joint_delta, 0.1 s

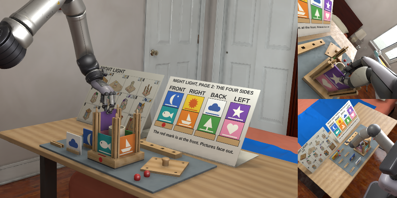R joints 136 6 6 109 -62 -57 152, 440 -255 180, 2 -5 -100, -18 -98 5, 3, tips 12 30 105, 20 45 106, 5 46 105, -8 36 48. Torso joints 823. Base. Camera -740 -1174 526, 83 52 -20, 54 -84 4

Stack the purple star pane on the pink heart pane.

R524504502506509487484508t500496500i500505500m500505500r500500500 B500500500
